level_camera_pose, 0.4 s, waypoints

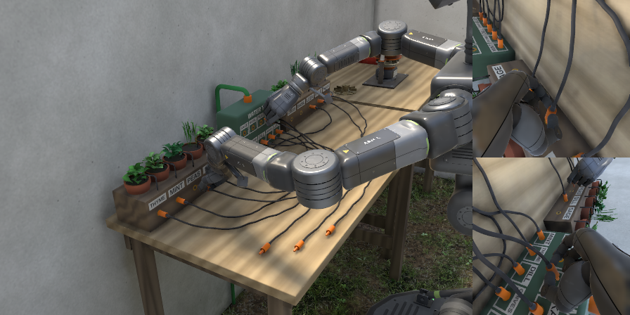R 79 610 1483, -48 77 42, -56 10 -82, 3, tips 17 34 106, 18 58 108, 7 45 63, -10 43 56, -22 42 51. L -128 678 1176, -66 74 15, -54 -32 -78, 3, tips 18 -33 107, 18 -58 108, 7 -45 63, -10 -43 56, -22 -42 51. Base. Camera 1524, -3 44 90, 100 6 0
R520652621452577542444510418003t500500500i500500500m500500500r500500500l500500500 L468670544434574515446468422003t500500500i500500500m500500500r500500500l500500500 B500500500

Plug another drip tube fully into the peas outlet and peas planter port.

R518656622451577542444509418000t501503499i501495498m500500501l501499501 L466673545434573515447468422000t500496498i501505497
